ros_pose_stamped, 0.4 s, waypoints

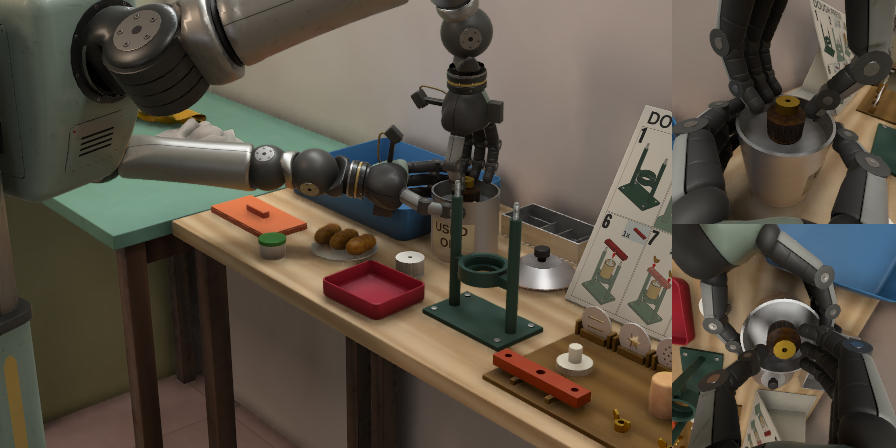R 556 -409 979, 8 1 -100, 100 6 8, 36, tips 0 -27 145, 23 25 146, 0 26 146, -23 26 146. L 554 -396 944, 41 -90 -13, -91 -41 -1, 102, tips 0 62 145, 23 -52 147, 0 -57 146, -23 -57 146. Base. Camera -899 -1193 1584, 75 54 -38, 57 -82 -2
right_pose: {position: {x: 0.5560, y: -0.4092, z: 0.9785}, orientation: {x: 0.686, y: 0.726, z: 0.028, w: 0.025}}
right_gripper: {position: 0.0357}
right_thumb: {thumb_x: 0.0000, thumb_y: -0.0272, thumb_z: 0.1447}
right_index: {index_x: 0.0230, index_y: 0.0252, index_z: 0.1463}
right_middle: {middle_x: 0.0000, middle_y: 0.0262, middle_z: 0.1464}
right_ring: {ring_x: -0.0230, ring_y: 0.0257, ring_z: 0.1463}
left_pose: {position: {x: 0.5542, y: -0.3962, z: 0.9435}, orientation: {x: 0.629, y: -0.410, z: 0.558, w: 0.355}}
left_gripper: {position: 0.1016}
left_thumb: {thumb_x: 0.0000, thumb_y: 0.0619, thumb_z: 0.1449}
left_index: {index_x: 0.0230, index_y: -0.0515, index_z: 0.1470}
left_middle: {middle_x: 0.0000, middle_y: -0.0574, middle_z: 0.1465}
left_ring: {ring_x: -0.0230, ring_y: -0.0565, ring_z: 0.1463}
base: {forward: 0.0000, left: 0.0000, turn_left: 0.000}

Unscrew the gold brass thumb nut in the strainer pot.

right_pose: {position: {x: 0.5557, y: -0.4090, z: 0.9779}, orientation: {x: 0.902, y: 0.430, z: 0.017, w: 0.033}}
right_gripper: {position: 0.0228}
right_thumb: {thumb_x: 0.0000, thumb_y: -0.0192, thumb_z: 0.1447}
right_index: {index_x: 0.0230, index_y: 0.0171, index_z: 0.1463}
right_middle: {middle_x: 0.0000, middle_y: 0.0181, middle_z: 0.1464}
right_ring: {ring_x: -0.0230, ring_y: 0.0176, ring_z: 0.1463}
left_pose: {position: {x: 0.5542, y: -0.3967, z: 0.9434}, orientation: {x: 0.628, y: -0.410, z: 0.558, w: 0.355}}
left_gripper: {position: 0.0860}
left_thumb: {thumb_x: 0.0000, thumb_y: 0.0555, thumb_z: 0.1459}
left_index: {index_x: 0.0230, index_y: -0.0514, index_z: 0.1470}
left_middle: {middle_x: 0.0000, middle_y: -0.0505, middle_z: 0.1465}
left_ring: {ring_x: -0.0230, ring_y: -0.0507, ring_z: 0.1463}
base: {forward: 0.0000, left: -0.0003, turn_left: 0.000}
